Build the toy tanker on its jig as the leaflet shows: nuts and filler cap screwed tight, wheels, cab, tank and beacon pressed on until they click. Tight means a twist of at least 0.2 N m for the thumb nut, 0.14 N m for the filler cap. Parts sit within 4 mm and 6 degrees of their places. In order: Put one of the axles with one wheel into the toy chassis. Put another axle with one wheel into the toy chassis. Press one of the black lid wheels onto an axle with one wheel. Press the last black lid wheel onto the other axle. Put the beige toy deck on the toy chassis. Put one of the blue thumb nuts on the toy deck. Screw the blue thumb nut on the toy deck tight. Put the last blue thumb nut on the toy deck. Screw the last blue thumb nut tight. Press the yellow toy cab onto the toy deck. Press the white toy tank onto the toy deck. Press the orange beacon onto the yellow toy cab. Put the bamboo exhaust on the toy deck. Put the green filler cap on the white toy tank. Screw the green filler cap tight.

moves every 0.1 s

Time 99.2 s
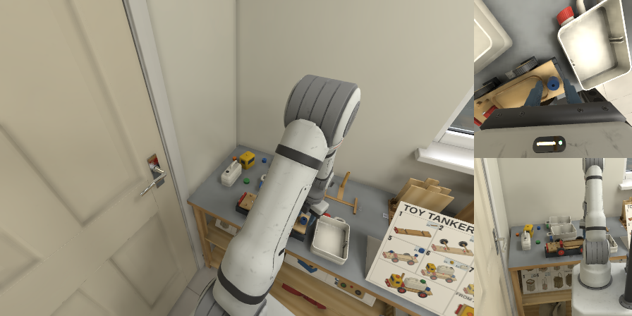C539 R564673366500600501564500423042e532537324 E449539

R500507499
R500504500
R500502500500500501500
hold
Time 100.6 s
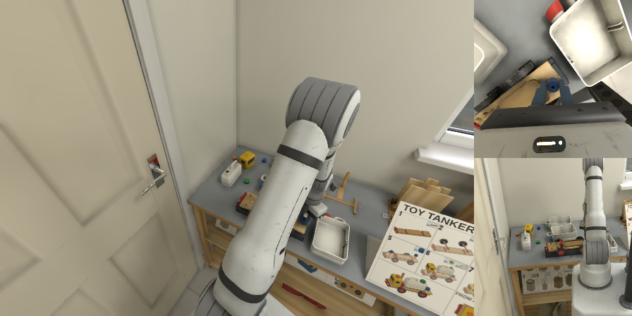C539 R564675366500600500551500414024e533538326 E449539

R500500500500553500500
R500500500500554500500
R500500500500554500500
R499500501500555500500
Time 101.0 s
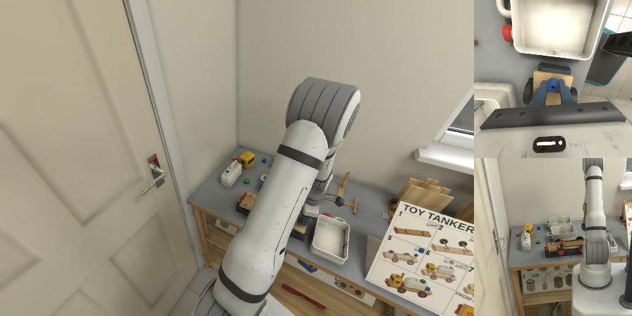C539 R564675366500600500465500406024e533538326 E449539

R500500501500555500500
R499500501500554501500
R499500501500554500500
R500500501500554500500
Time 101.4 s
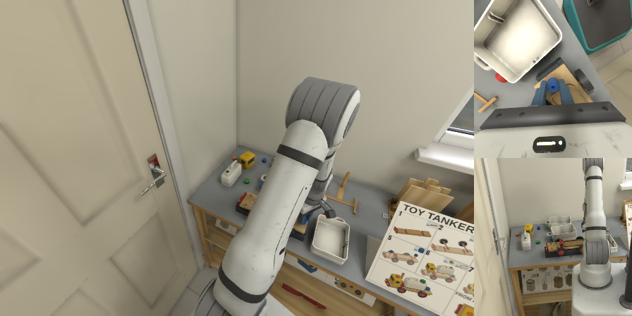C539 R564675366500600500412500453024e533538326 E449539

R500500501500554501500
R500500501500554500500
R500500501501555500500
R500500501501555500500
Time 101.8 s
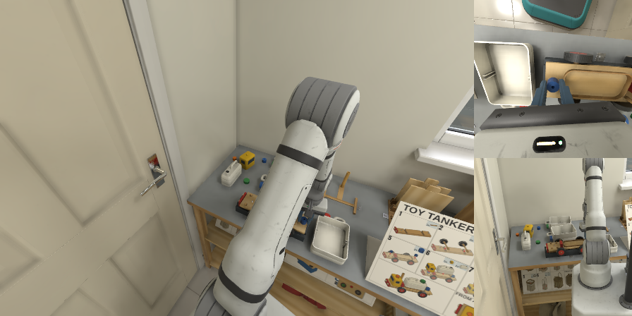C539 R564675366500600500409500542024e533538326 E449539

R501500501500554500500
R501500501500554500500
R501500501501554500500
R500500500501554500500
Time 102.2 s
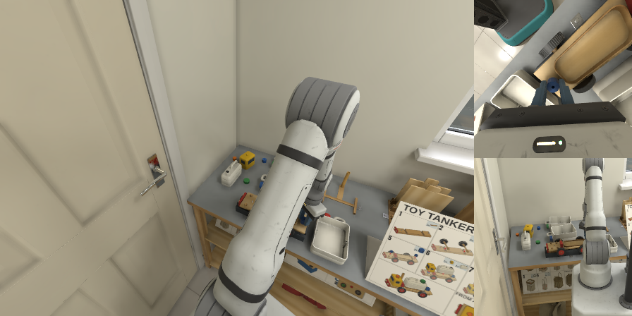C539 R564675366500600500459500591024e533539326 E449539

R501500500500555500500
R501500500500555500500
R501500500500554500500
R501500499500554500500
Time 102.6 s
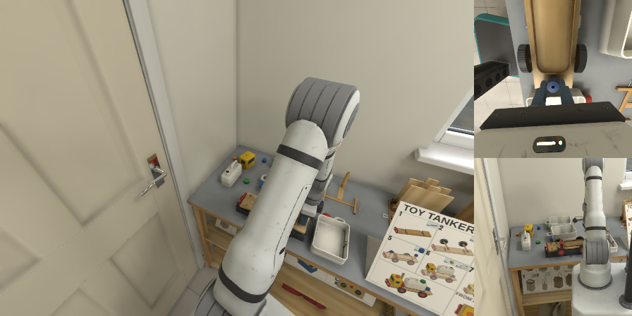C539 R564675366500600500539500592024e533539326 E449539

R500500499500554500500
R500500499500555500500
R500500499500555500500
R500500499500554500500
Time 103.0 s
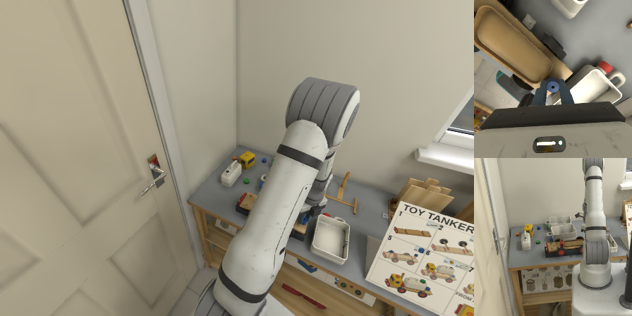C539 R564675366500600500594500534024e533539326 E449539

R500500500500554500500
R500500500500551500500
R500500500500532500500
hold
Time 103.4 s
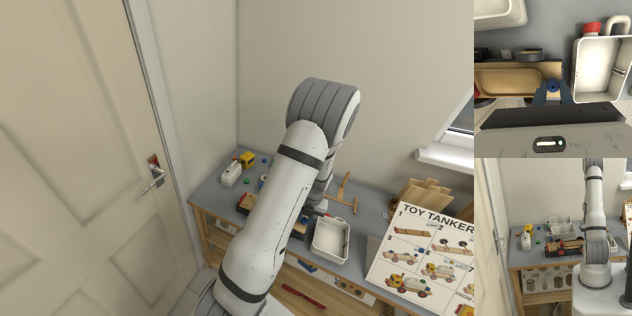C539 R564675366500600500591500458024e533539326 E449539

hold
hold
R499500500500494500510
R499500500500485500509
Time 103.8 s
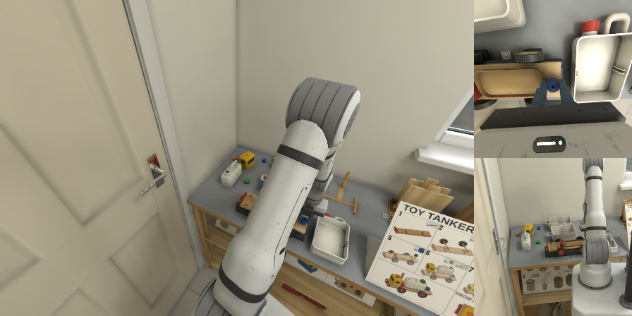C539 R564675366500600500592500460024e533539326 E449539

R499499500500468500500
R500499500500451500500
R500499500500443500500
R500500500500441500500
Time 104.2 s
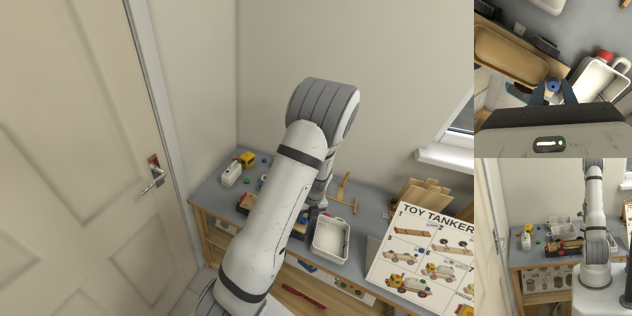C539 R564675366500600500597500524033e533538326 E449539

R500500500500441500500
R500500500500442500500
R500500500500442500500
R500500500500441500500
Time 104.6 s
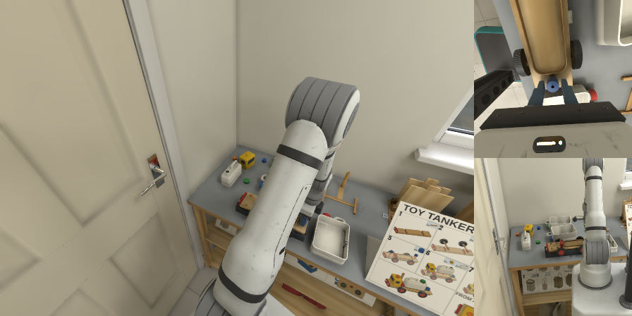C539 R564675366500600500543500590033e533538326 E449539

R500500500500441500500
R500500500500441500500
R500499500500442500500
R500499500500442500500
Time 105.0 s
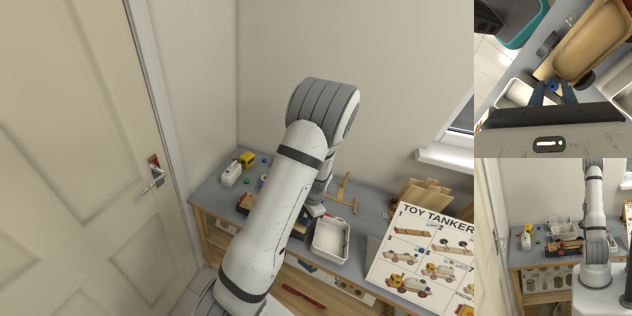C539 R564675366500600500457500590033e533538326 E449539

R500500500500441500500
R500500500500441500500
R500500500500441500500
R500500500500442500500
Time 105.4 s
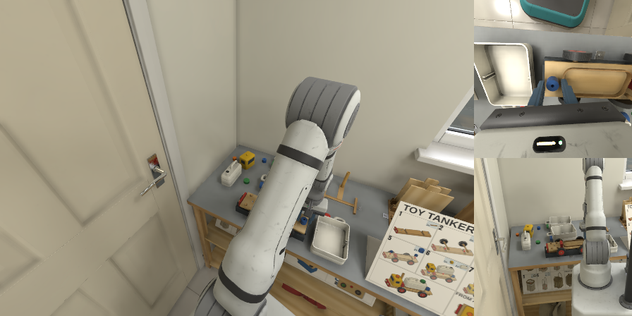C539 R564675366500600500406500534033e533538326 E449539

R500500500500442499500
R500500500500441499500
R500500500500441500500
R500500500500441500500
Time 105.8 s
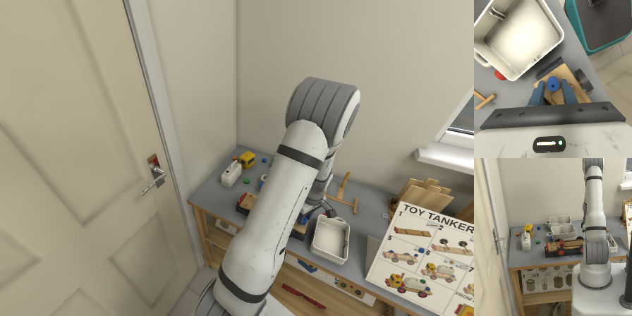C539 R564675366500600500420500440033e533538326 E449539

R500500500500442500500
R500499500500442500500
R500500500500441499500
R500500500500441499500
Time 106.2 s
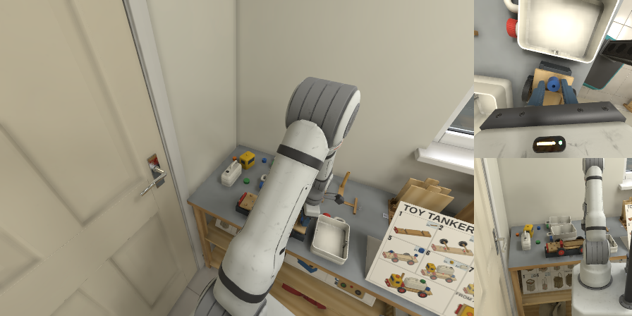C539 R564675366500600500485500401033e533539326 E449539

R500500500500442500500
R500499500500446500500
R500500500500466500500
R500500500500488500500
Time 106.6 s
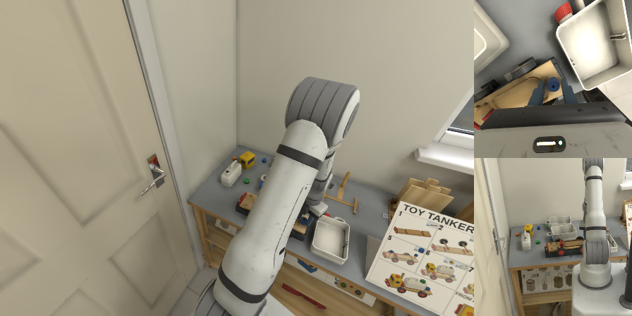C539 R564675366500600500564500423033e533538326 E449539

hold
hold
R500500500500506500483
R500500500500514500500
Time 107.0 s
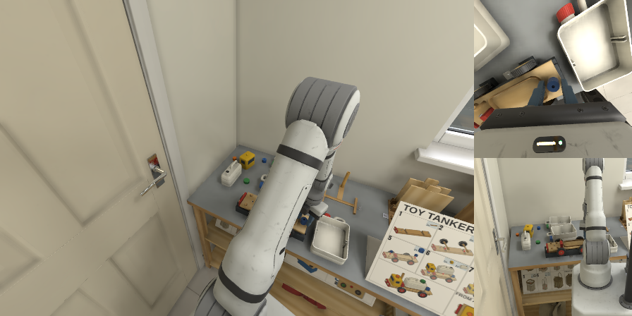C539 R564675366500600500562500422033e533539326 E449539

R500500500500531500500
R500499500500546500500
R500500500500553500500
R500500500500554500500
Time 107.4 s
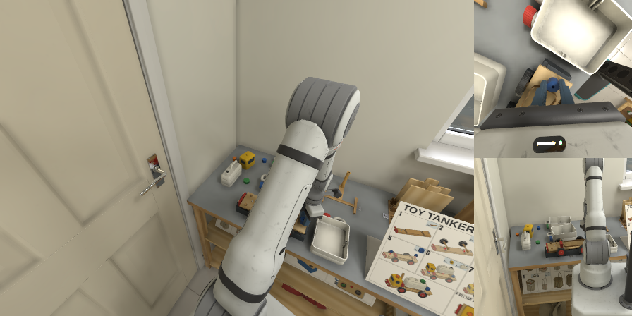C539 R564675366500600500506500400024e533539326 E449539

R499500500500554500500
R499500500500554500500
R500500501500555500500
R500500501500555500500
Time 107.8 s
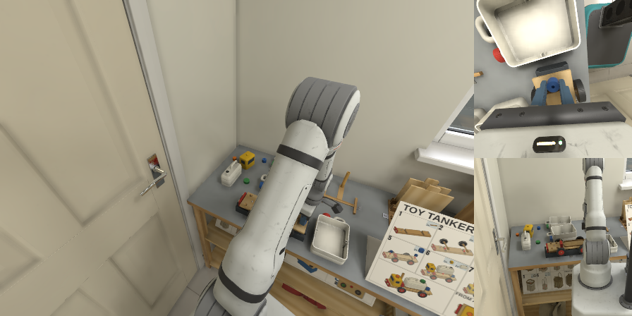C539 R564675366500600500431500427024e533539326 E449539

R499500501500554500500
R500500501500554500500
R500500501501554500500
R500500501501554500500
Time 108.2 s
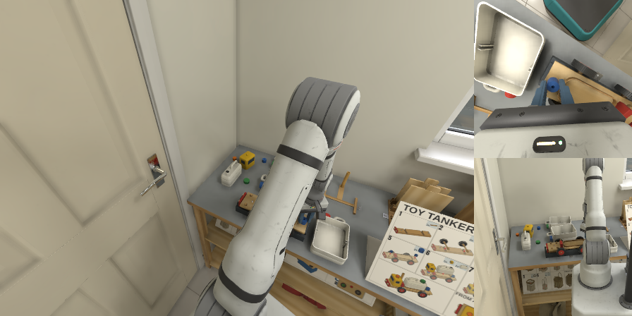C539 R564675366500600500400500501024e533539326 E449539

R500500501500555500500
R500500501500555500500
R501500501500554500500
R501500501500554500500
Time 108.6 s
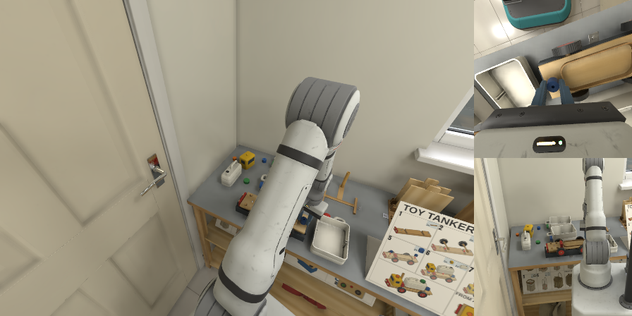C539 R564675366500600500433500574024e533539326 E449539

R501500500500554500500
R501500500500554500500
R500500500500555500500
R500500500500555500500
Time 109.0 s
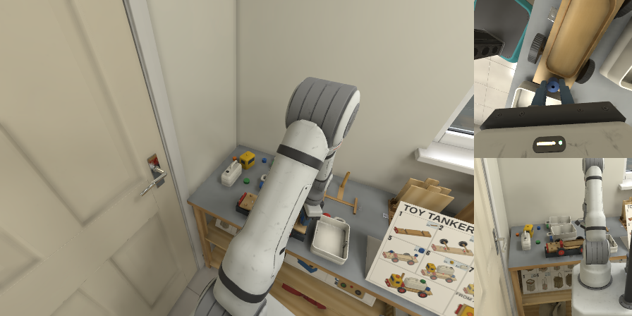C539 R564675366500600500508500600024e533539326 E449539

R501500500500554500500
R500500499500554500500
R500500499500554500500
R500500499500554500500
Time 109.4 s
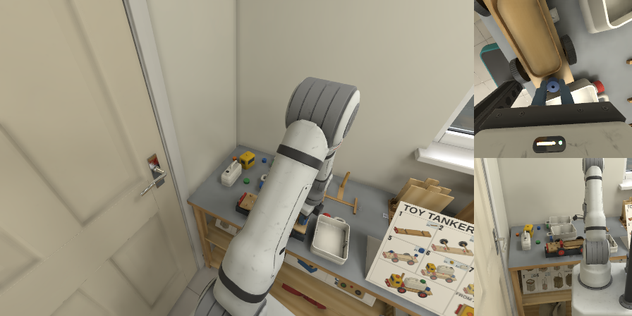C539 R564675366500600500578500562024e533539326 E449539

R500500499500555500500
R500500499500555500500
R500500500500554500500
R500500500500550500500
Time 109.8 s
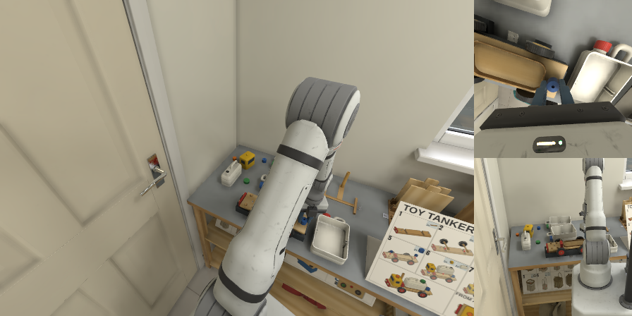C539 R564675366500600500599500485024e533539326 E449539

R500500500500532500500
hold
hold
hold
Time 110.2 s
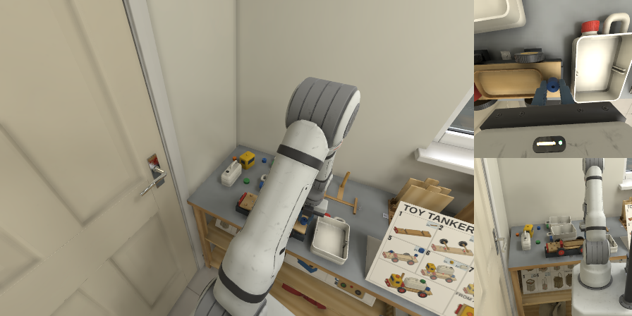C539 R564675366500600500591500458024e533539326 E449539

R499500500500494500510
R499499500500485500509
R500499500500468500500
R500499500500451500500
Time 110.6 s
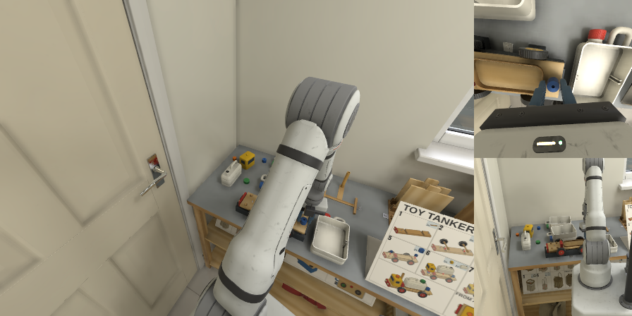C539 R564675366500600500598500482033e533539326 E449539

R500499500500443500500
R500500500500441500500
R500500500500441500500
R500500500500442500500
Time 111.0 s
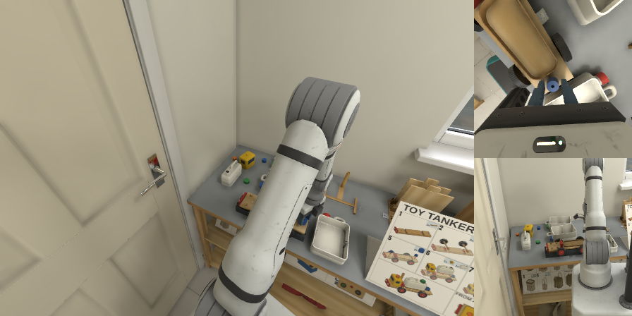C539 R564675366500600500577500564033e533538326 E449539

R500500500500442500500
R500500500500441500500
R500500500500441500500
R500499500500442500500
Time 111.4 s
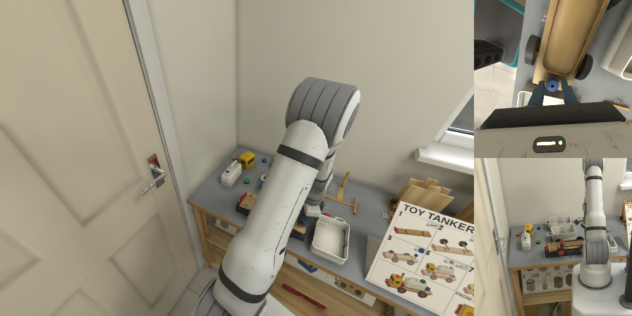C539 R564675366500600500499500600033e533538326 E449539

R500499500500442500500
R500500500500441500500
R500500500500441500500
R500500500500442500500
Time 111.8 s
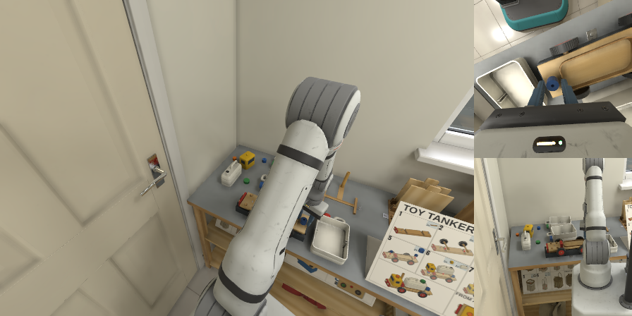C539 R564675366500600500422500563033e533538326 E449539

R500500500500442499500
R500500500500441499500
R500500500500441500500
R500500500500442500500
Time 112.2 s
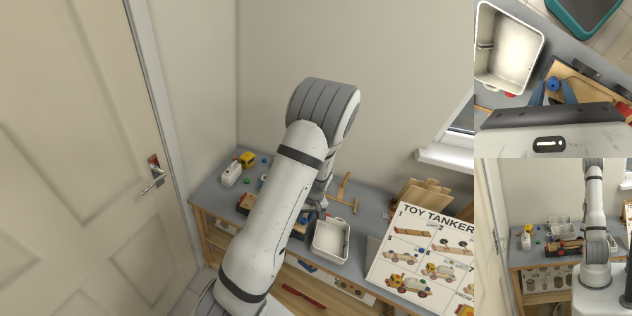C539 R564675366500600500402500479033e533538326 E449539

R500500500500442500500
R500500500500441500500
R500500500500441500500
R500500500500442499500
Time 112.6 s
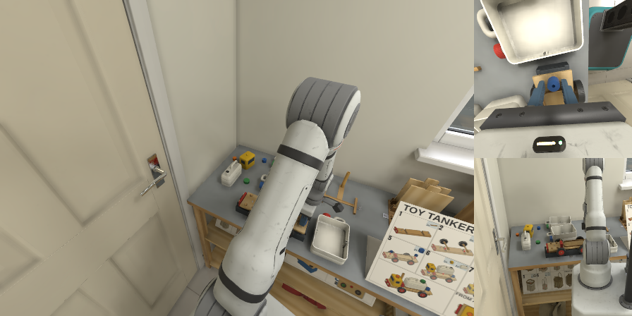C539 R564675366499600500454500411033e533539326 E449539

R500499500500442499500
R500499500500441500500
R500500500500441500500
R500500500500446500500
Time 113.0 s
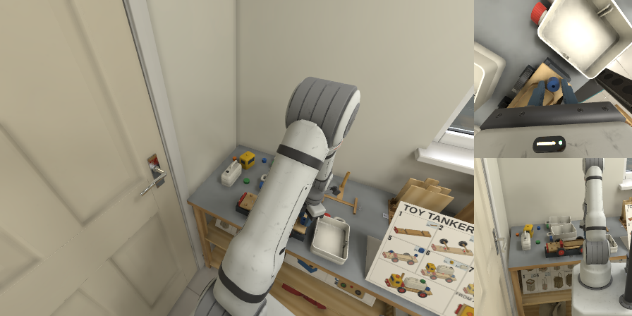C539 R564675366500600500530500404033e533538326 E449539

R499500500500466500500
hold
R500500500
hold
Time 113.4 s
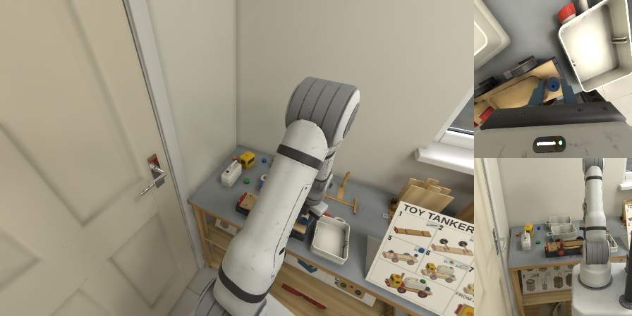C539 R564675366500600500565500424033e533538326 E449539

R500500500500501500483
R500500500500506500500
R500500500500514500500
R500500500500530500500
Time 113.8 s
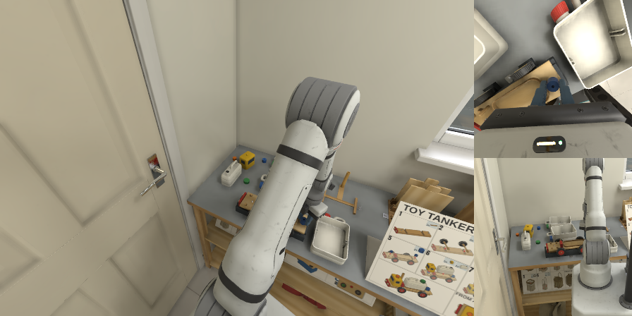C539 R564675366500600500557500418025e533539326 E449539

R500500500500546500500
R500500500500553500500
R500500500500554500500
R500500500500554500500
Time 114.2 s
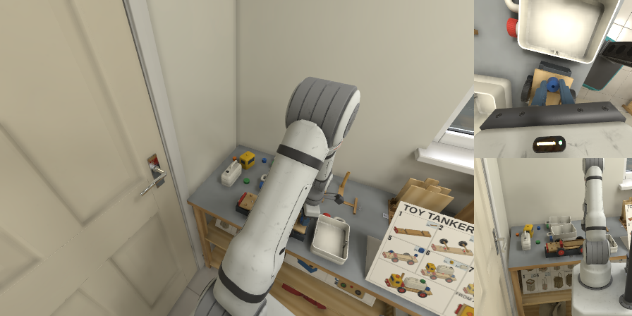C539 R564675366500600500476500403024e533538326 E449539

R500500501500555500500
R500500501500555500500
R500500501500554500500
R500500500500554500500
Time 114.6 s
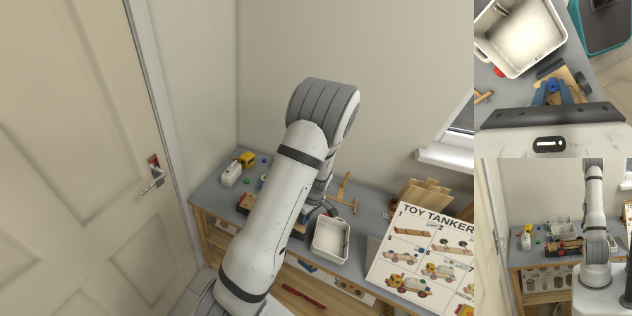C539 R564675366500600500418500443024e533539326 E449539

R500500500500554500500
R500500501500554500500
R500500501500555500500
R500500501500555500500
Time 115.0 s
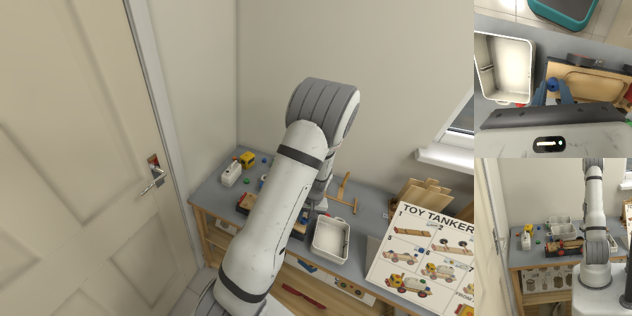C539 R564675366500600500405500531024e533539326 E449539

R500500501500554500500
R500500501500554500500
R501500500500554500500
R501500500500555500500
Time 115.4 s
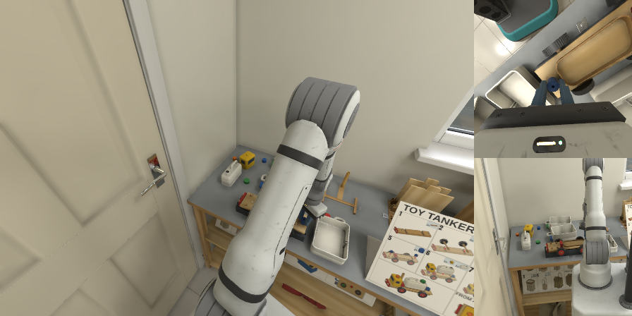C539 R564675366500600500458500591024e533539326 E449539

R501500500500555500500
R500500500500554500500
R500500500500554500500
R500500500500554500500
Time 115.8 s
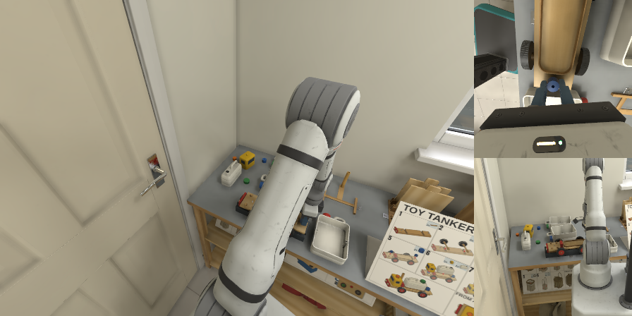C539 R564675366500600500528500596024e533539326 E449539

R500500500500555500500
R500500500500555500500
R500500499500554500500
R500500499500554500500
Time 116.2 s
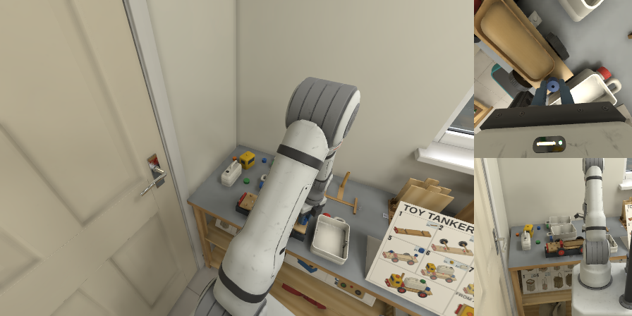C539 R564675366500600500590500545024e533539326 E449539

R500500499500554500500
R500500500500554500500
R500500500500551500500
R500500500500532500500
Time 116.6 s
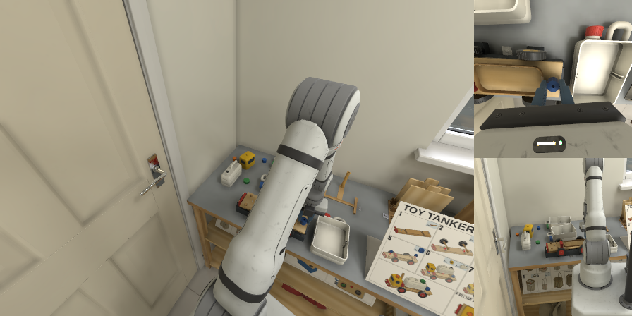C539 R564675366500600500592500461024e533539326 E449539

R500500500500511500500
hold
hold
R499500500500494500510
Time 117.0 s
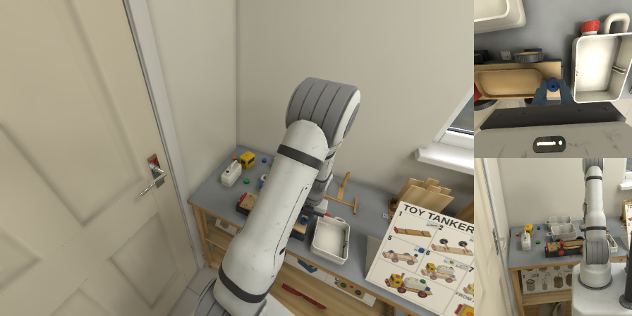C539 R564675366500600500591500459024e533539326 E449539

R499500500500485500509
R500499500500468500500
R500499500500451500500
R500499500500443500500
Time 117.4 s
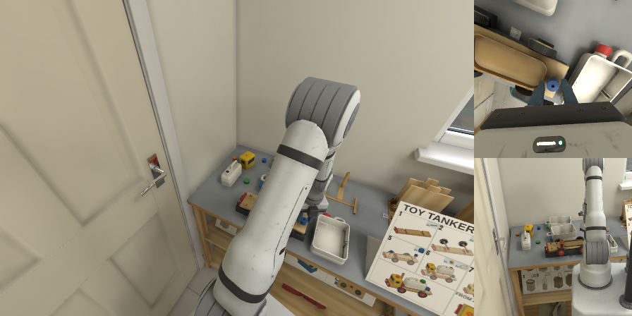C539 R564675366500600500600500503033e533538326 E449539

R500500500500442500500
R500500500500441500500
R500500500500441500500
R500499500500442500500
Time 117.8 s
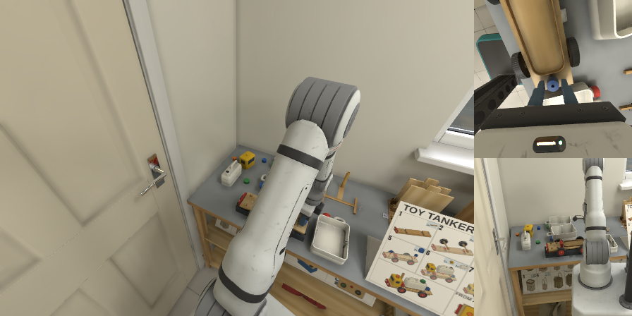C539 R564675366500600500552500585033e533538326 E449539

R500499500500442500500
R500500500500441500500
R500500500500441500500
R500500500500442500500
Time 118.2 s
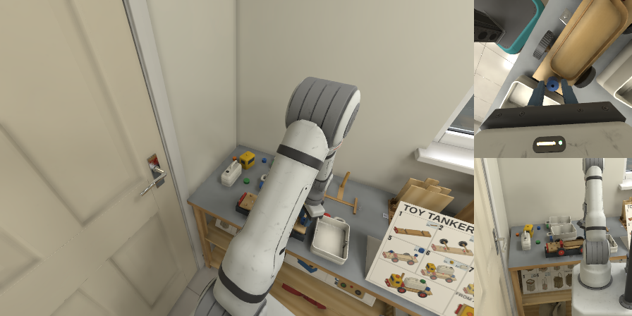C539 R564675366500600500477500597033e533538326 E449539

R500500500500442500500
R500500500500441500500
R500500500500441500500
R500500500500442500500
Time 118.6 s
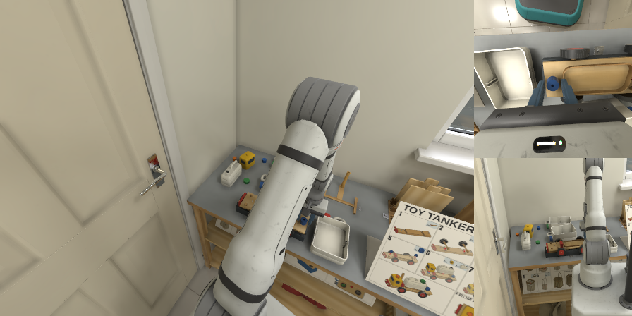C539 R564675366500600500410500544033e533538326 E449539

R500500500500442499500
R500500500500441499500
R500500500500441500500
R500500500500442500500
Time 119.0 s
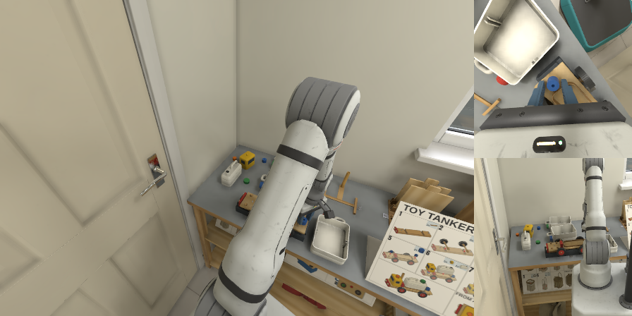C539 R564675366500600500409500458033e533538326 E449539

R500500500500442500500
R500499500500441500500
R500499500500441500500
R500500500500442500500
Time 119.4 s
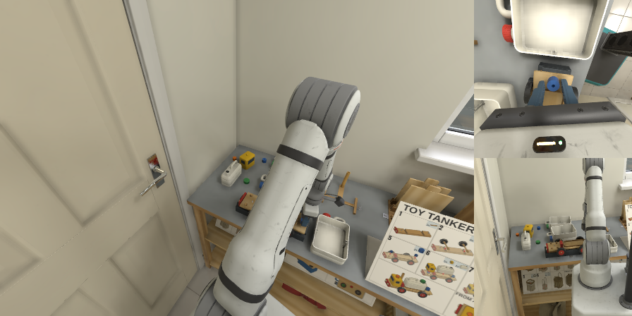C539 R564675366500600500485500401033e533538326 E449539

R500500500500442500500
R500500500500441500500
R500500500501445500500
R500500500501466500500
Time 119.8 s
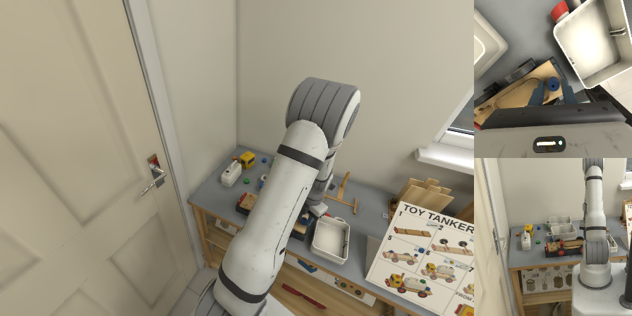C539 R564675366500600500557500418033e533539326 E449539

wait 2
R500500500500500500500
hold
R500500500500501500483
R500500500500506500500
